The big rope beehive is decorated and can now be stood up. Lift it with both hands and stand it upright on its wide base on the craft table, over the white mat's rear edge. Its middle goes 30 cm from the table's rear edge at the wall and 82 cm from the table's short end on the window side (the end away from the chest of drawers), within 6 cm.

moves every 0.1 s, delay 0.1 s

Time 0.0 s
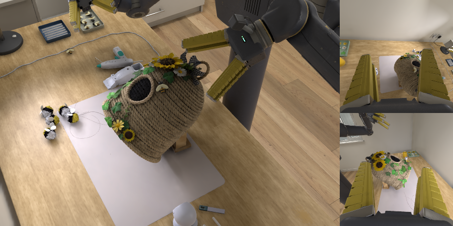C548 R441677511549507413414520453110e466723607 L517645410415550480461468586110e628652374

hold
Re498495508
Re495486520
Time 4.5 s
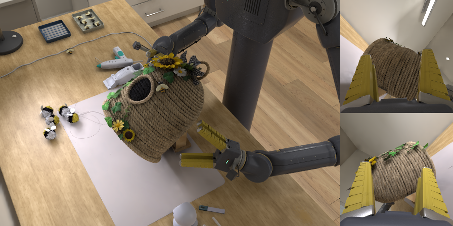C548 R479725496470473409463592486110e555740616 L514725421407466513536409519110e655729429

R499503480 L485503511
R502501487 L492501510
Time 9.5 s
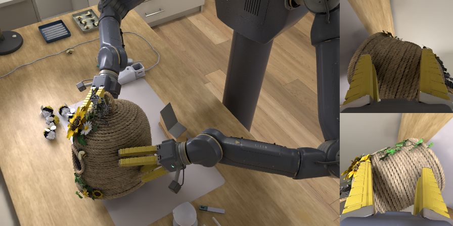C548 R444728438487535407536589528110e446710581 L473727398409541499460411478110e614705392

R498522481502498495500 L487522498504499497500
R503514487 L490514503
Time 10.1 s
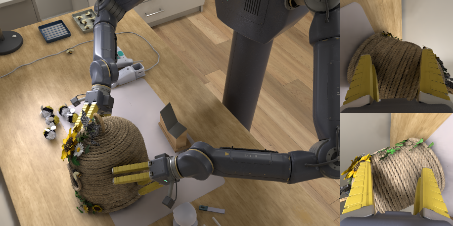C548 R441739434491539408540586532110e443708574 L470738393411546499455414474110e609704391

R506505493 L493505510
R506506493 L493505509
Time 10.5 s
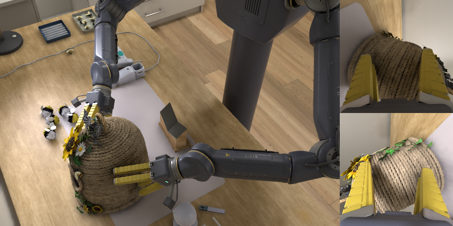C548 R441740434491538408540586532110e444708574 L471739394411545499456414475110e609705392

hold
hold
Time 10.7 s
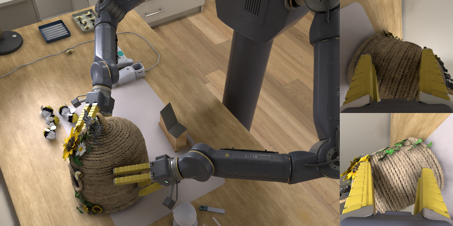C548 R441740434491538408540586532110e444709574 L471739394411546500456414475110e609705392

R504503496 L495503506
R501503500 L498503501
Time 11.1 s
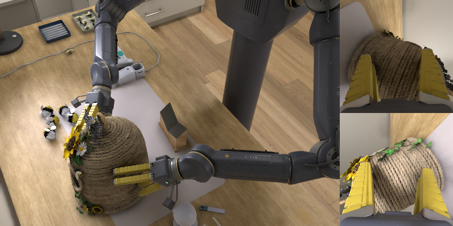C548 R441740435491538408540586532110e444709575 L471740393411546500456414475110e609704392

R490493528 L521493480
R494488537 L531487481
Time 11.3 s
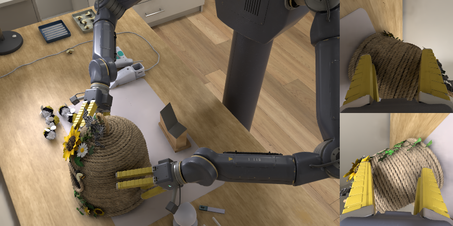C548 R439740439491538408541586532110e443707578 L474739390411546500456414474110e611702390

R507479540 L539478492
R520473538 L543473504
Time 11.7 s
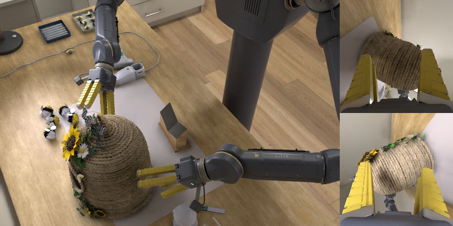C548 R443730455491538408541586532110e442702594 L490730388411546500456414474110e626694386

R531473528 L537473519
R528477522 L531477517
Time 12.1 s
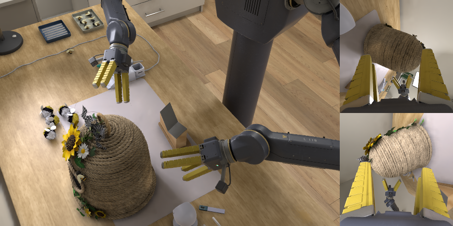C548 R455720466491538408541586532110e444700605 L505719395411546500456414474110e642688387

R505496504 L505496504
hold
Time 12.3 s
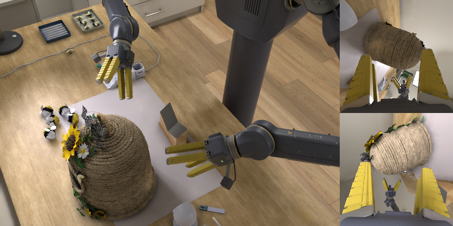C548 R457718468491538408541586532110e445700606 L507718397411546500456414474110e645687387

hold
R500500500
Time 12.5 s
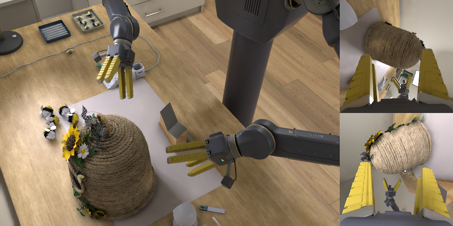C548 R457718468491538408541586532110e445700607 L507717397411546500456414474110e646686387

hold
hold
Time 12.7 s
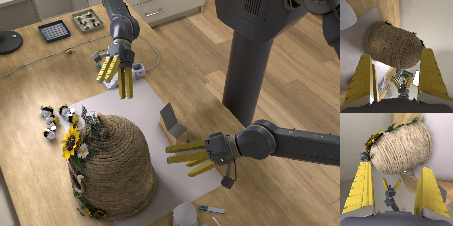C548 R457718468491538408541586532110e445700607 L507717397411546500456414474110e646686387

hold
hold
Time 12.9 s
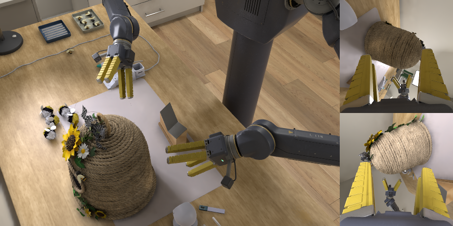C548 R457718468491538408541586532110e445700607 L507717397411546500456414473110e646686387

hold
hold
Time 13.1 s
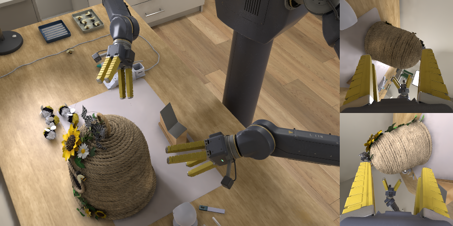C548 R457718468491538408541586532110e445700607 L507717397411546500456414473110e646686387

done
